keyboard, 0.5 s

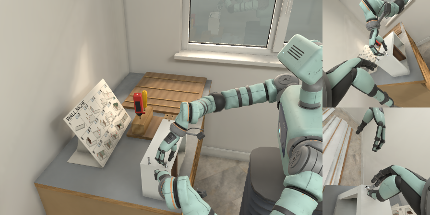R 7 696 748, -7 100 4, -82 -3 -58, 18, tips 12 24 104, 20 55 105, 5 55 105. L -3 678 592, -9 97 24, 34 26 -90, 81, tips 12 10 103, 20 -89 104, 5 -90 106. Base. Camera 912, -1 52 85, 100 2 0

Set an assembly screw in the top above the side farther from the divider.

R> r25 w7 e1
